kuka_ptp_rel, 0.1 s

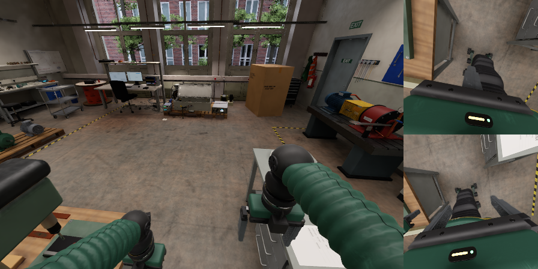R joints 7 -7 16 101 2 86 9, 362 -135 1368, 0 0 -100, 0 -100 0, 110. L joints -2 -8 -2 138 0 50 1, 314 196 1183, 0 0 -100, 0 -100 0, 0. Torso joints 802. Base. Head 6 29. Camera 121 10 1816, 87 9 -48, 10 -99 0

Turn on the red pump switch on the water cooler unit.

R: PTP_REL {A1 0.00, A2 0.09, A3 0.00, A4 -0.06, A5 -0.02, A6 -0.01, A7 0.01}
L: PTP_REL {A1 0.00, A2 0.09, A3 0.00, A4 -0.07, A5 0.00, A6 -0.01, A7 0.00}
L: GRIP(0.2)
SET_base({forward 19.3, left 0.0, turn_left 0.00})
